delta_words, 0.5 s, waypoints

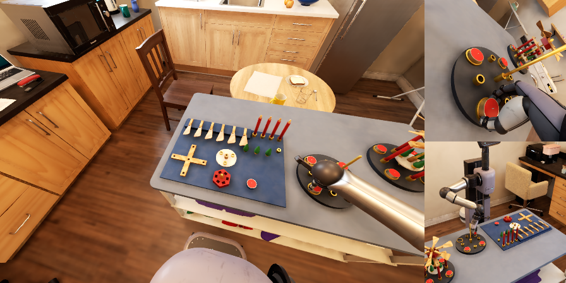R 397 571 204, -4 100 -8, 96 6 29, 32, tips 13 15 104, 20 60 106, 5 61 105, -8 36 46. Base. Camera 607, 0 81 59, 100 0 0

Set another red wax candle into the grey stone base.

R left 1 down 3 near 1 tipaway 2 tipright 4 close 15t501513498i499493499m500495499r500500500 B500500500
